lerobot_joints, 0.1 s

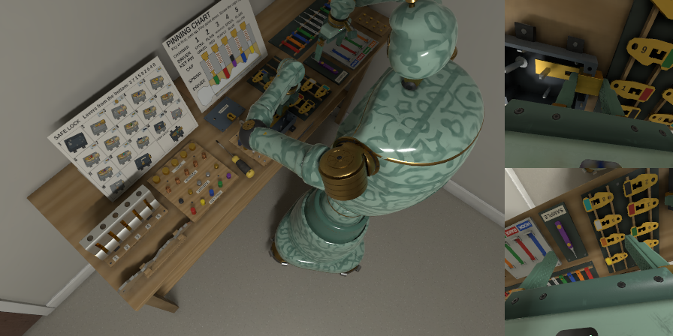R joints 93 68 -89 124 -126 109 -150, 381 -295 1044, 0 0 -100, 15 99 0, 110. L joints 67 1 -85 84 97 -111 -63, 400 -63 896, 1 0 -100, -1 -100 0, 36. Torso joints 378. Base. Camera 28 653 1950, 25 -37 -89, -78 -63 4
{"right_j1.pos": 93.3, "right_j2.pos": 67.6, "right_j3.pos": -88.9, "right_j4.pos": 124.2, "right_j5.pos": -126.0, "right_j6.pos": 109.4, "right_j7.pos": -149.8, "right_grip.pos": 100, "left_j1.pos": 67.2, "left_j2.pos": 1.2, "left_j3.pos": -85.2, "left_j4.pos": 84.3, "left_j5.pos": 97.1, "left_j6.pos": -110.7, "left_j7.pos": -63.1, "left_grip.pos": 32, "t1.pos": 377.7, "forward.pos": 0.0, "left.pos": 0.0, "turn_left.pos": 0.0}

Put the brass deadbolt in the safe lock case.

{"right_j1.pos": 93.3, "right_j2.pos": 67.6, "right_j3.pos": -88.9, "right_j4.pos": 124.2, "right_j5.pos": -126.0, "right_j6.pos": 109.4, "right_j7.pos": -149.8, "right_grip.pos": 100, "left_j1.pos": 66.6, "left_j2.pos": 1.1, "left_j3.pos": -85.4, "left_j4.pos": 83.9, "left_j5.pos": 96.2, "left_j6.pos": -110.1, "left_j7.pos": -63.5, "left_grip.pos": 20, "t1.pos": 377.8, "forward.pos": 0.0, "left.pos": 0.0, "turn_left.pos": 0.0}
